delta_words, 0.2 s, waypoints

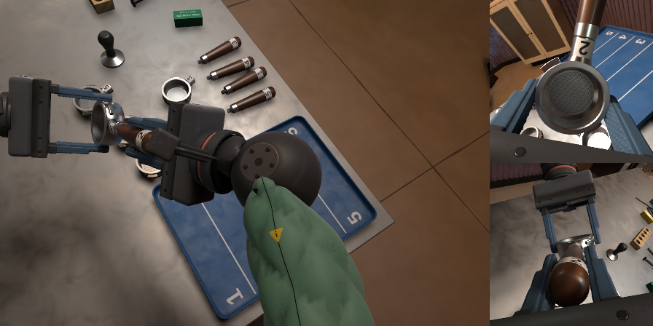R -96 405 219, -77 48 42, 8 -59 81, 29. L -174 485 285, 94 32 15, -8 59 -80, 69. Camera 708, 10 90 42, 99 -11 0

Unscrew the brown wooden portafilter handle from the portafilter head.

R left 1 down 2 near 1 tipaway 18 ccw 19 tipright 15 close 28 L left 1 up 1 tipaway 0 close 10
